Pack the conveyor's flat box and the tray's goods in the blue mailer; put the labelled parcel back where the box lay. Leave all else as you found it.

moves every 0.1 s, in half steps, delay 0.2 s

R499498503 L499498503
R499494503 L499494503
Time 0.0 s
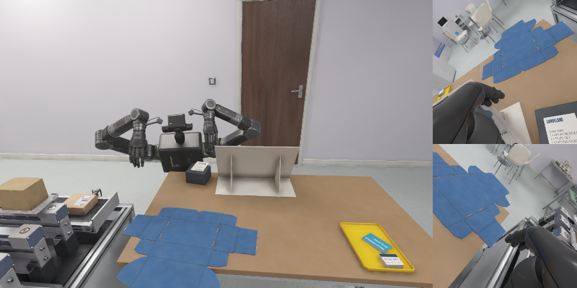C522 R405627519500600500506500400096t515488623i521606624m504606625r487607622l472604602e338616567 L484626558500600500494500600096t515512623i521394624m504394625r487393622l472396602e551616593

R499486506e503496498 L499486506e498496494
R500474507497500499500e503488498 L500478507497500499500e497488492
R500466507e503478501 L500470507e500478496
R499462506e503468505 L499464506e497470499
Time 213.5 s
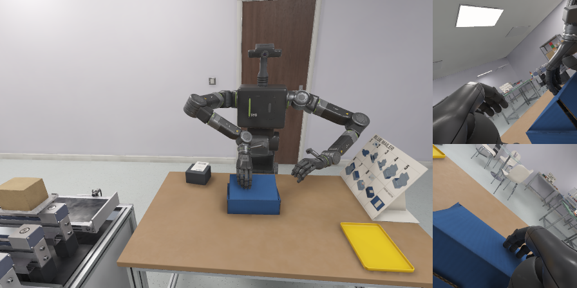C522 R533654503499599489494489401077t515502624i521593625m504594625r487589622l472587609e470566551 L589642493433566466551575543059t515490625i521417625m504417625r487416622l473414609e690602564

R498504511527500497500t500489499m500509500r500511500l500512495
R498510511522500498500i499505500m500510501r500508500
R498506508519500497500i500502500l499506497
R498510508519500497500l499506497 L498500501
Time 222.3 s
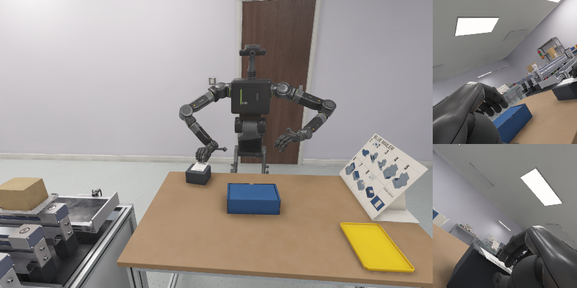C522 R475663579475553419484415449014t515532624i521562625m504560625r487557622l472562609e443605662 L588642578434566464550575544059t515490625i521417625m504417625r487416622l473414609e687602653

Rt499505500i500495500m500495500r500495500l500495500
Rt499505500i500495500m499500500r500499500l500494500
Rt500505500i500495500m500501500
Rt500501500i500495500
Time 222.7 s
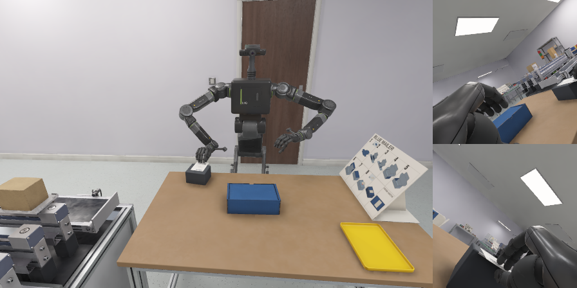C522 R475663580475553419485415449004t515537625i521556626m504556626r487553622l472556609e443605662 L588642578434566464550575544059t515490625i521417625m504417625r487416622l473414609e687602653

Rt500504498i500498499m500497499r500498499l500498500
Rt501508497i499496498m500496499
Rt501510497
Rt501509497i500495498
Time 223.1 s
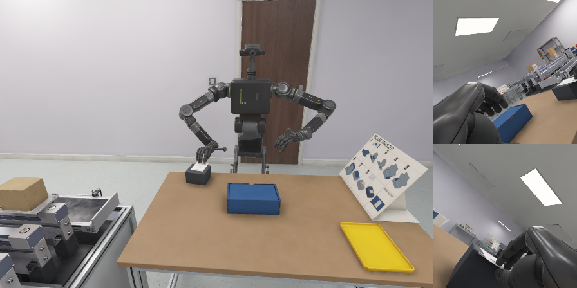C522 R475663580475553419485415450002t515538624i521555626m504556625r487553622l472552609e443605662 L588642578434566464550575544059t515490625i521417625m504417625r487416622l473414609e687602653

Ri500495498
R499500503t501507498m500496498r501498499 L500498500503498498500t500498500i500503500m500503500r500503500l500504500
R504494514 L501492497514490484500t500493500i500508500m500508500r500508500l500509500
R509482530 L501486497527482471500t500489500i500512500m500512500r500512500l500512500
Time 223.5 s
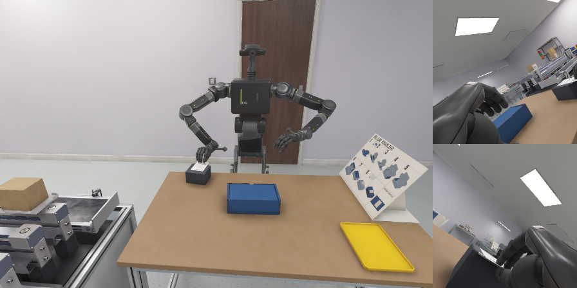C522 R475662580475553419485415450000t515540624i521555626m504556626r487553622l472552609e443605662 L588642578434566464550574545058t515490625i521417625m504417625r487416622l473415609e687602653

R514468548 L503484501532478465500t500489500i500510500m500510500r500511500l500506500e495528515
R515450557 L507484503532476465500t500496500m500505500r500506500l500505500e486530497
R514430552494500502500 L508484497533476462500t500496500m500503500l500502500e477522472
R518420543488500503500 L505488490533478462500t500497499i500502500m500501500e468516449
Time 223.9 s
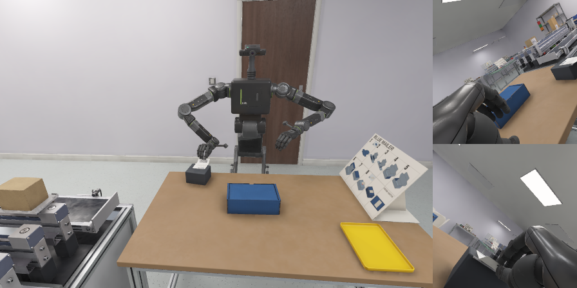C522 R477657587475553419484415449000t515542624i521554625m504554625r488552621l472552609e440603665 L590641578455584471556552565035t515479625i521429625m504429625r487429622l473426609e687604655

R540424522486498504500e494500513 L498492485533482462500t500491498i500505499m500502499
R568436499488496503500e515518483 L490494480534490460500t500499500i501500500m500500501
R591458482490496504500e540528448 L478496469530506462500i500498500m500500501
R604480469494496502500e559534429 L464500462526524467500
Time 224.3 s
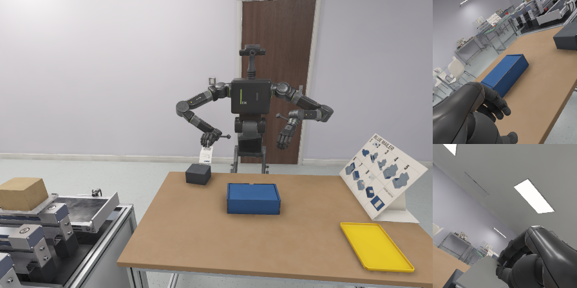C522 R485641594475546415487411456000t515542624i521554625m504554625r488551621l472552609e436600670 L591639576484598489555518582026t515473624i521433625m504431625r487430622l473428609e680609645

R608492465497496499500e571538429 L452502457518538477500t500501500
R611494465498494501500t499505498i500495498r500501500l500499500e574550446 L444506457511550488500
R609494466498494501500 L443506458508554495500
R608492469497494499500 L443506458505554497500
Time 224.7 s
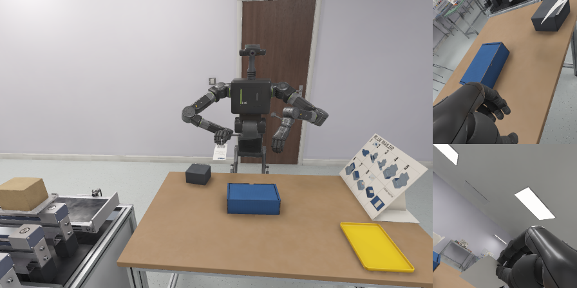C522 R510637586477543412490410459000t515542624i521554625m504554625r488551621l472552609e452610654 L581640567506599508575490565030t515476624i521431625m504431626r487430622l473428609e659608623

R608492469496494500500e587526450 L444506457503552498500
R599494470e584518454 L449508461503548498500
R564494481 L468502475502532499500
R518496495500498500500
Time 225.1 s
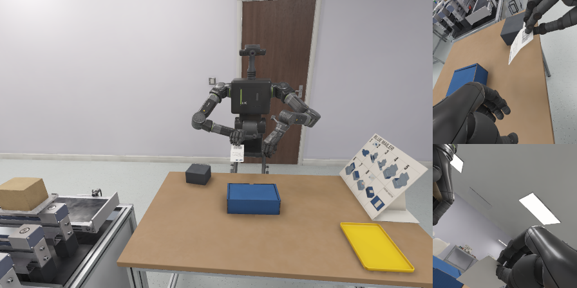C522 R534636578480541411491409460000t515541624i521553625m504554625r488552621l472551609e471617643 L569642558512599509594486530030t515476624i521431625m504431626r487430622l473428609e640605612

R500496504 L499496503
hold
hold
hold
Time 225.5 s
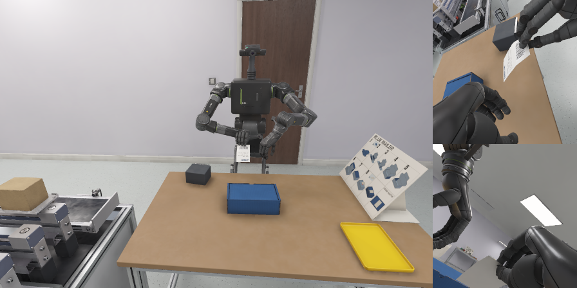C522 R537635577481541411492409460000t515541624i521553625m504554625r488552621l472551609e473617642 L568642557512599509596486525030t515476624i521431625m504431626r487430622l473428609e638605611

hold
L500498500
L501498502
hold
